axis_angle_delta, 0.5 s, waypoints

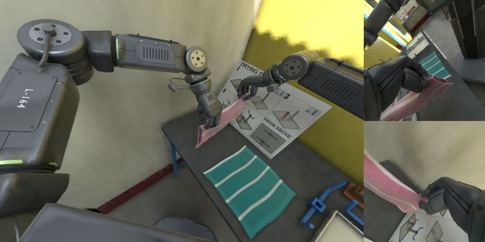R 596 -151 244, 0 0 -100, 66 75 0, 4, tips 14 34 102, 17 51 104, 3 51 105, -10 47 102, -24 49 92. L 434 -9 244, 1 1 -100, 66 75 1, 4, tips 13 -33 103, 18 -50 105, 3 -50 105, -11 -45 102, -23 -47 92. Base. Camera 130 14 609, 63 12 -77, 19 -98 0

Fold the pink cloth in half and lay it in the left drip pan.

right position: -5.7 -7.0 0.3; rotation: 0.01 0.06 1.00 5.1; gripper: 0.0; thumb: 0.0 0.4 -0.1; index: 0.0 -0.4 -0.1; middle: 0.0 -0.2 -0.1; ring: 0.0 0.1 0.0; little: 0.0 0.0 0.0
left position: -7.0 -8.4 0.4; rotation: -0.06 0.03 1.00 4.9; gripper: 0.0; thumb: 0.1 -0.7 -0.2; index: -0.1 0.6 -0.2; middle: 0.0 0.3 -0.1; ring: 0.0 0.0 0.0; little: 0.0 0.1 0.0
base: 0.0 0.0 0.0
